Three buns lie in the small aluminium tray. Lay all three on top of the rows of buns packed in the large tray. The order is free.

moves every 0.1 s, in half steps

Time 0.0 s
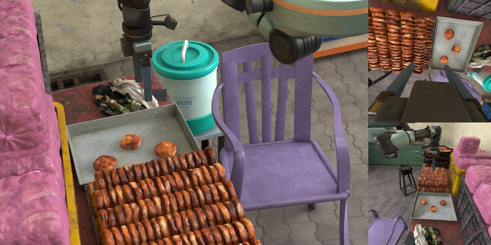C537 R467705560500600501468499595080e509654621

hold
R503510510
R506526525
R508544543
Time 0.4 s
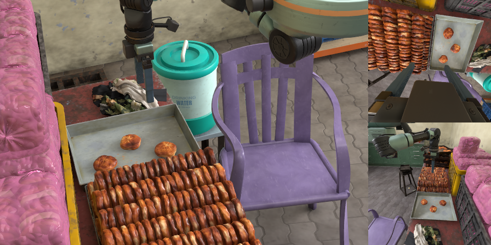C537 R468709563500600501468499595080e510656623

R510560555
R512570560e539534544
R512572560
R511572557
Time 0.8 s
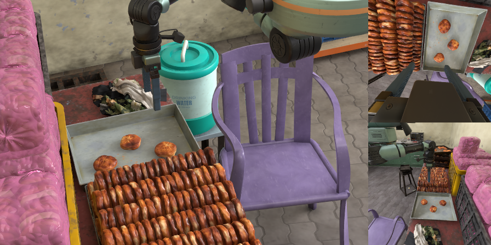C537 R471724577500600501468500595080e519664632

R510576555
R509578552
R510580548e536534524
R508582543
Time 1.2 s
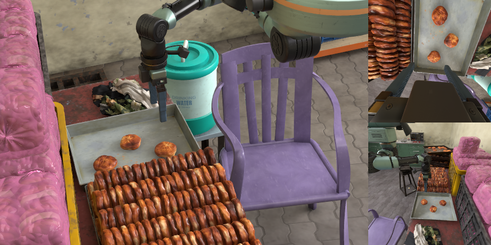C537 R473742588500600500468500595080e527673639

R507584539
R505584532
R504580525
R503568516
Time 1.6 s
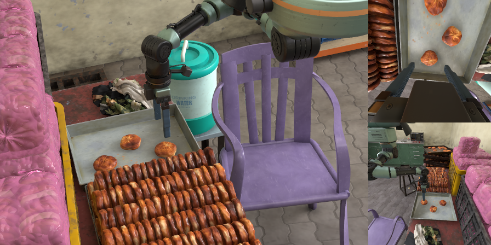C537 R475761594500600500468500595080e532683641

R503554510e503524499
R501538504e497514497
R500522500e500506500
R500510500
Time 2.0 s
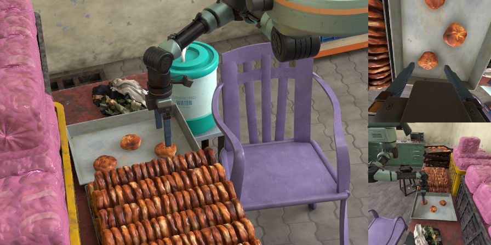C537 R475768595500600500468500595080e532687641

hold
hold
R500504500
R503532499
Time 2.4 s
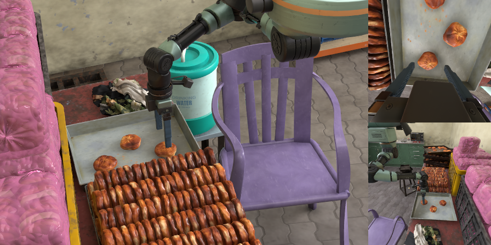C537 R475769595500600501468499595080e532688641

R506556496
R503552497
R500534500
R500516500
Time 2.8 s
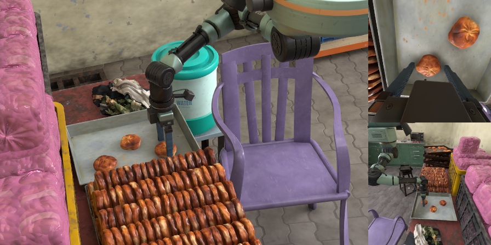C537 R475779594500600500468500595080e532694640

hold
R500500500
hold
R500500500500500500475
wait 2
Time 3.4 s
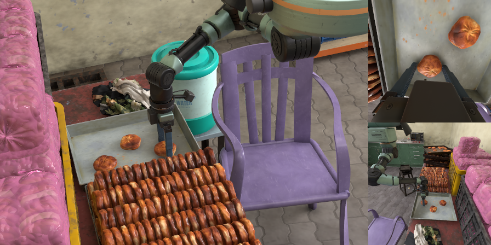C537 R475779594500600500468500595062e532694640

hold
R500496500
R501476498
R502450494
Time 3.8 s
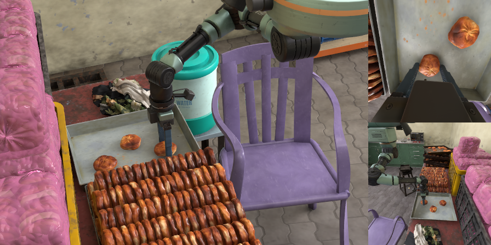C537 R476778594500600500468500595055e532693640

R505426485e498458506
R510412474e494450504
R513410460
R517416449
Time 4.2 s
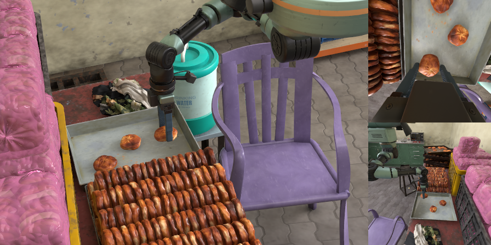C537 R477759589500600501468499595055e531683640

R521424437
R523434430
R526444422e454470475
R528452417e448470468
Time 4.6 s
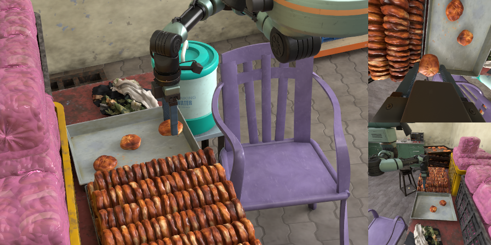C537 R482744573500600501468499595055e522676636

R530464413e438476454
R533474410
R530488413
R527504420
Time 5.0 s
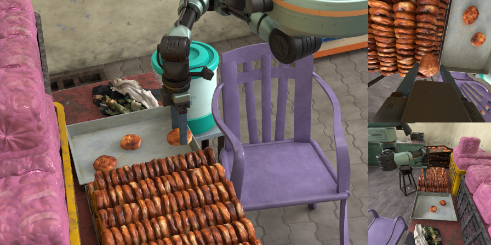C537 R488738553499600501468499595055e508673626

R523518438
R515526459
R506522477
R502514490
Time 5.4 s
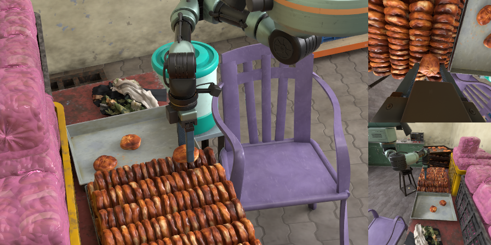C537 R492742543500600501468499595055e500675618

R501508498500500500500
hold
hold
R501516498e499500502
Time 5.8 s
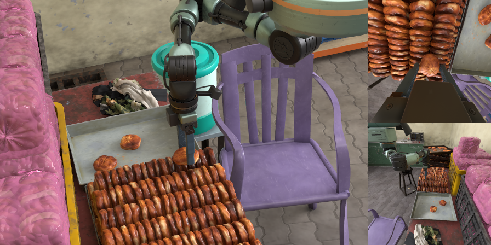C537 R492743543500600501468499595055e500675617

R501530498
R500526500
R500516500
hold
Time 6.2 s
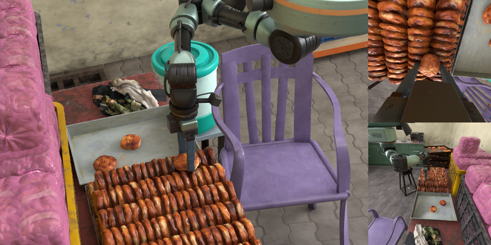C537 R492748543500600501468499595055e499677617

R500502500
hold
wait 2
R500500500500500500524
hold
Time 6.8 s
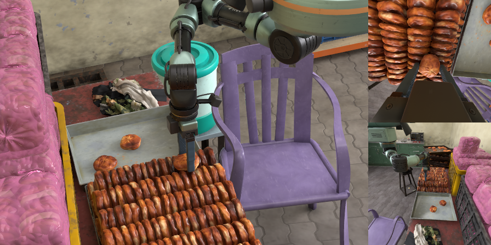C537 R492749543500600501468499595056e499677617

hold
hold
R499496502
R493476508
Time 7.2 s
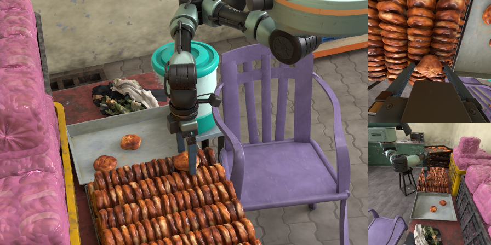C537 R492749543500600501468499595079e500677617

R484454520
R467442543
R453444564
R444458578
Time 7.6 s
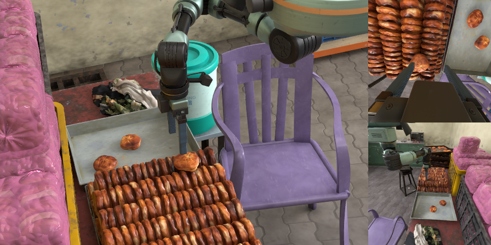C537 R486738550500600501468499595079e506672624

R438476582e546490542
R437494586e541498534
R437508586e536508530
R437518586e528516523
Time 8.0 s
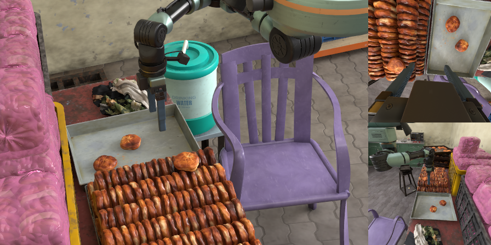C537 R472735571500600500468500595079e516672632

R438528584e520516516
R438538582e515518512
R441548579
R446558572
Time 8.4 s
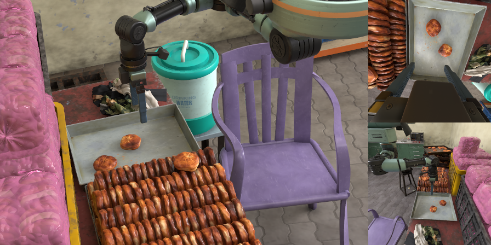C537 R459743590501600500468500595079e519677634

R451568565
R460576551e497534497
R471578538e494532494
R481568523
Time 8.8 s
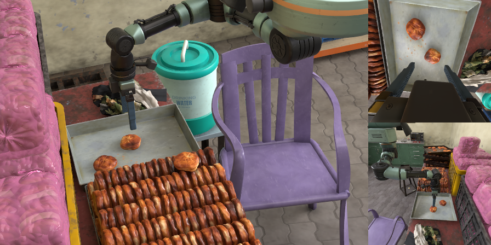C537 R450759602501600500468500595079e517686633

R490554511
R497536503
R500520500
R500510500
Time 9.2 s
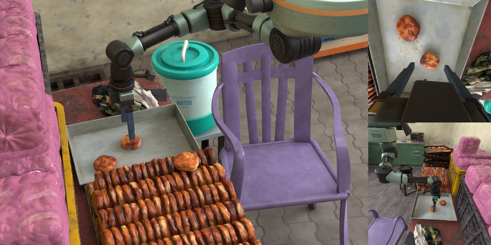C537 R449768604500600501468499595079e517690632

hold
hold
hold
R501530504
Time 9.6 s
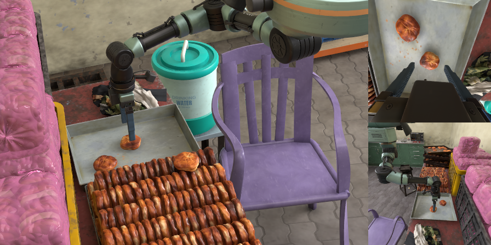C537 R449768604500600501468499595079e517691632

R502558507
R501554504
R499534502
R500516500
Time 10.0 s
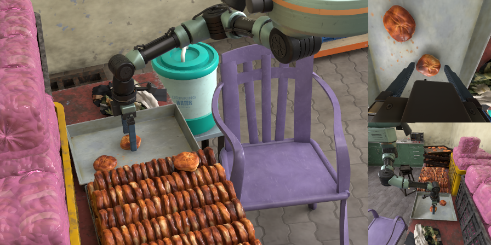C537 R449779605500600501468499595079e517696631

hold
hold
R500500500
R500500500500500500476
hold
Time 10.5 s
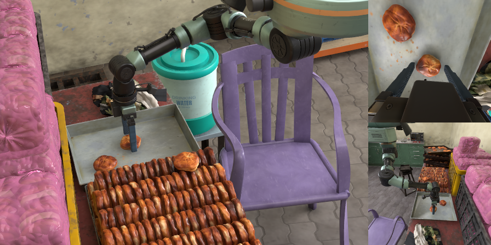C537 R449779605500600501468499595073e517697631

hold
hold
R500500500500500500497
hold
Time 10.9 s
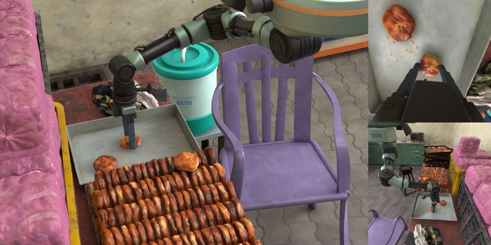C537 R449779605500600501468499595053e517697631

R500496500
R501474498e501482504
R503448492e503466510
R508426479e504456512
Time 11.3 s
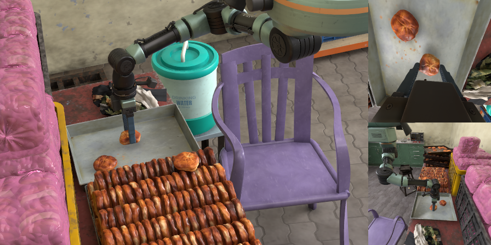C537 R450771603500600501468499595053e517693632

R513412464500500500503
R519412449
R524420439498500499497
R529430427
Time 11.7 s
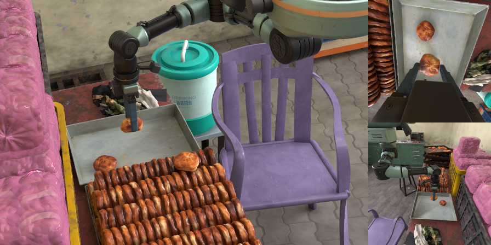C537 R454753591499600501468499595054e517684633

R531438422e480466486
R531448415501500498500
R532456412
R536466407e465478468
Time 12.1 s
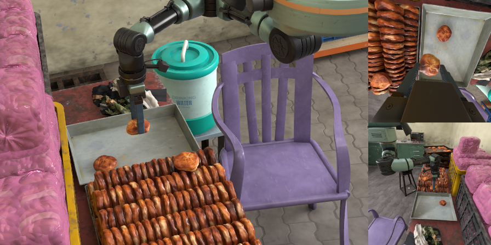C537 R461741572500600501468499595054e511678629

R536472407
R537478405
R538486403
R535500409
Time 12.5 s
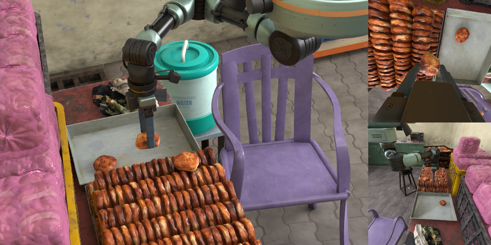C537 R469737550500600501468499595054e502675620

R532510418e462500448
R525520437e472502460
R516524455
R510522474
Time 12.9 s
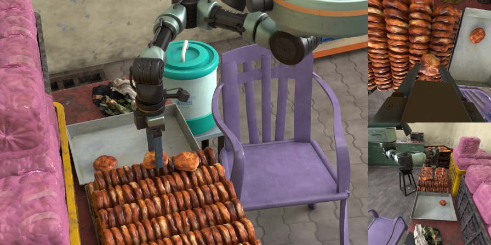C537 R473741538500600501468499595054e495676610

R505514487
R501506496
hold
R500500500
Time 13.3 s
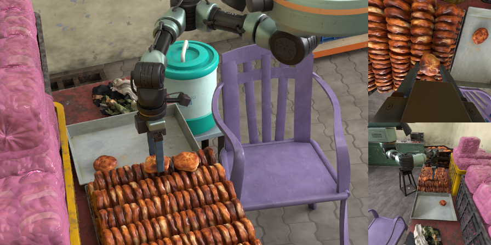C537 R473743537500600501468499595054e494677609

hold
hold
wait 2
R500516500
R499530502
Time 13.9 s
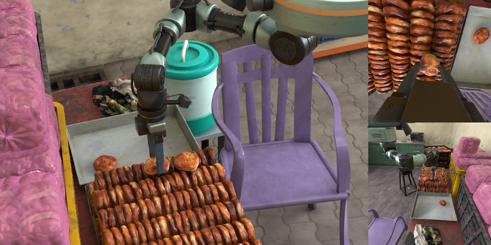C537 R474746537500600500468499595054e494678609

R499528502
R499516502
R500506500
hold
hold
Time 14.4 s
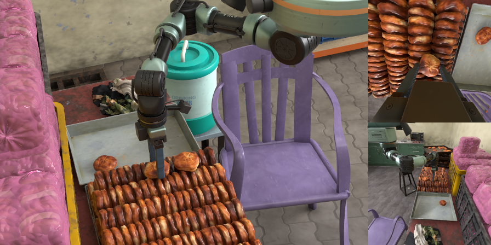C537 R473749537500600501468499595054e494680609

R500500500500500500526
hold
hold
hold
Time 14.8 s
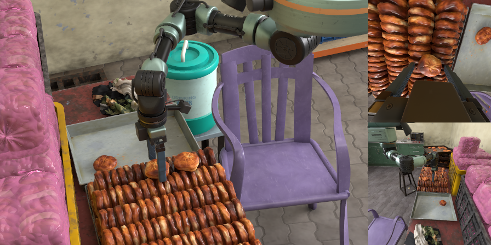C537 R473749537500600501468499595080e494680609

hold
hold
R497488503
R490466509
R473448526
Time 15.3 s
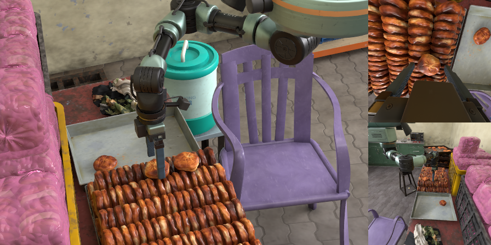C537 R473747537500600501468499595080e494679610

R455444547e516470525
R439456561e519476528
R430478570e518490526
R428498574e518500526
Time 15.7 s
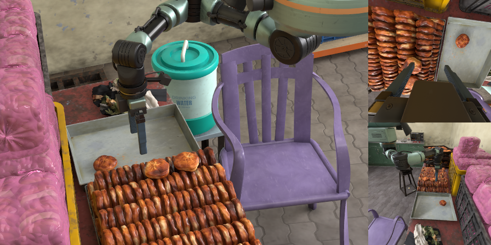C537 R462736549500600500468500595080e499674615

R428514574e514508520
R429530572e505516508
R432542569e502524505
R439552563e499528502
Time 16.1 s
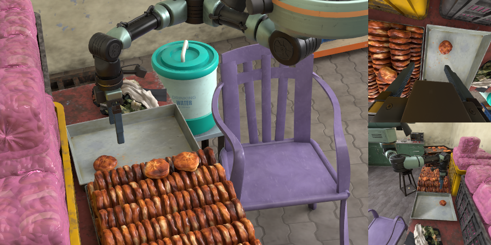C537 R445742567501600500468500595080e500678618

R443564558e496530494
R452574549e495534492
R463578538
R474572525
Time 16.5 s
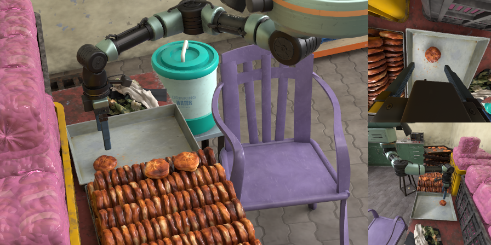C537 R435757579501600501468500595080e499685616

R487560512
R494544506
R497528503
R500514500
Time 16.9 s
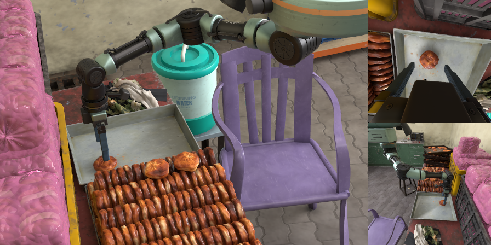C537 R433768581500600501468499595080e498691614

hold
R500500500
hold
hold
R500532500
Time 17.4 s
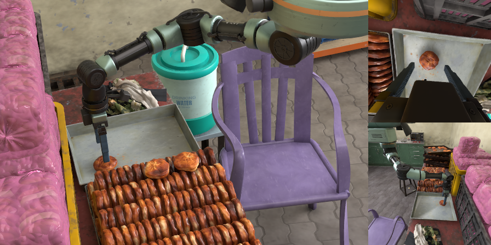C537 R432769581500600501468499595080e499692614

R501560498
R501554498e500522489
R500532500
R499516502
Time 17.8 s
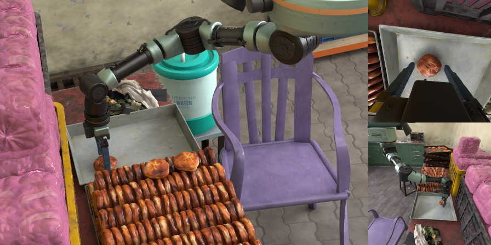C537 R433779580500600501468499595080e498696612

hold
R500500500
hold
R500500500500500500475
hold
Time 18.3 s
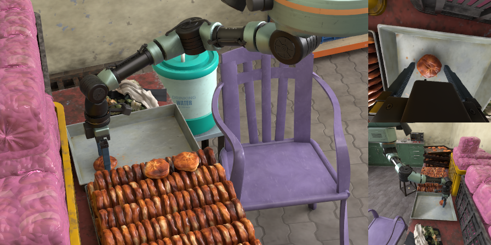C537 R433779581500600501468499595070e498697612

hold
hold
R500496500
R501474498
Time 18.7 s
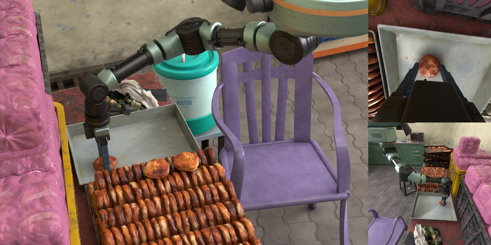C537 R433779580500600501468499595055e498697612

R502448494
R507426486
R513412475e500452513
R518410462e499448508
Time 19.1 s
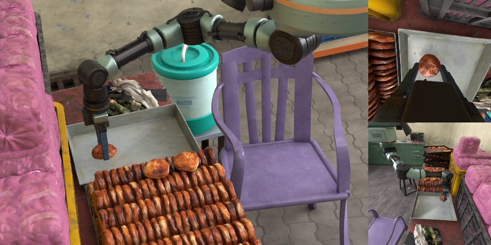C537 R434764577500600501468499595055e499689615

R524416451e492456497
R528424440e494462494
R531432433e488468485
R536444426
